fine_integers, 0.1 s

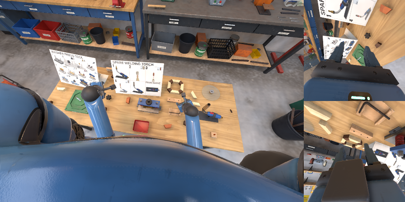R 491 -155 141, 63 10 -77, -50 81 -31, 59. L 420 386 308, 57 29 -77, -75 -18 -63, 60. Base. Camera 90 9 923, 43 7 -90, 17 -99 0
49128,-15467,14101,-7904,23228,-1524,5861,42032,38576,30790,-19941,14852,-4063,5983,0,0,0

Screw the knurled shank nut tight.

49173,-17539,13682,-7438,23368,-1872,5861,42080,38634,30744,-19946,14851,-4057,5983,1,-20,-3
